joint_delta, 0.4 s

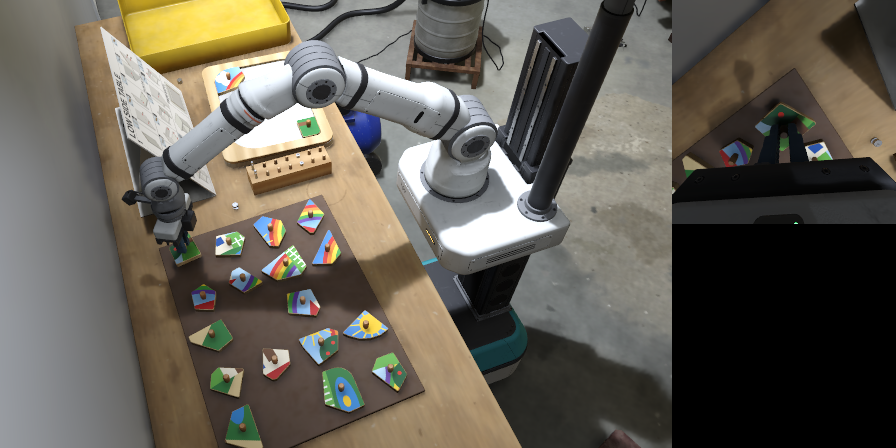R joints 4 50 75 1 54 24, 715 -45 933, 0 1 -100, -47 -88 -1, 11. Torso joints 543. Base. Camera 652 827 2078, -20 -56 -80, -94 34 -1

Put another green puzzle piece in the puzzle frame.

R535407577495521487489
